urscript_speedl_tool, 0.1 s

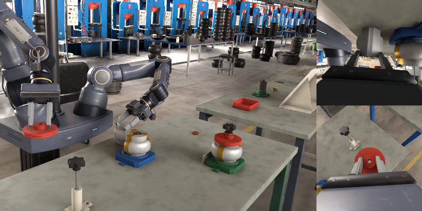R -337 348 909, 14 78 -61, -97 0 -22, 39. L -122 468 1249, -65 53 -54, 64 0 -77, 58. Base. Camera 554, 2 29 96, 100 -6 0

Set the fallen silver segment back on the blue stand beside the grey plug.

speedl(in_tool([0.000, 0.000, 0.000, 0.00, 0.00, 0.00]), a=5) # right
rq_move(191) # right
speedl(in_tool([0.010, 0.003, 0.006, -0.01, 0.04, 0.00]), a=5) # left
rq_move(88) # left
set_base([0.000, 0.000, 0.00])
